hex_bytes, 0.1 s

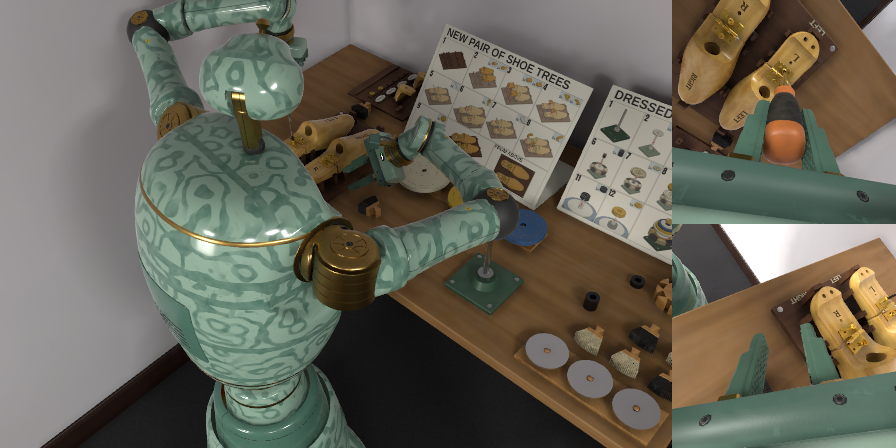R -24 1021 1169, -77 62 14, -27 -51 81, 33. L -170 896 1362, 0 100 1, -97 0 26, 29. Base. Camera 1982, -4 71 71, 100 6 0

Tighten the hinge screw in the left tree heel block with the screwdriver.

800800800800800800B3D7FD7FF814801802955D3E800800800
